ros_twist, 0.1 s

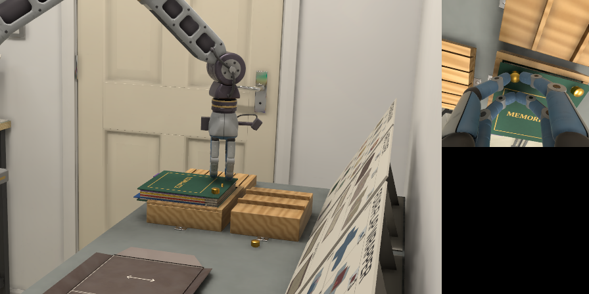R 615 -534 911, 0 0 -100, -95 -30 0, 12, tips 18 -14 146, 18 14 146, -18 6 143, -18 -6 143. Camera -889 -939 1304, 94 26 -21, 27 -96 4

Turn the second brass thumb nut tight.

twist: {linear: {x: 0.037, y: -0.002, z: 0.000}, angular: {x: -0.01, y: 0.00, z: -2.21}}
gripper: {position: 0.000}
thumb: {thumb_x: 0.000, thumb_y: 0.000, thumb_z: 0.000}
index: {index_x: 0.000, index_y: 0.000, index_z: 0.000}
middle: {middle_x: 0.000, middle_y: 0.000, middle_z: 0.000}
ring: {ring_x: 0.000, ring_y: 0.000, ring_z: 0.000}
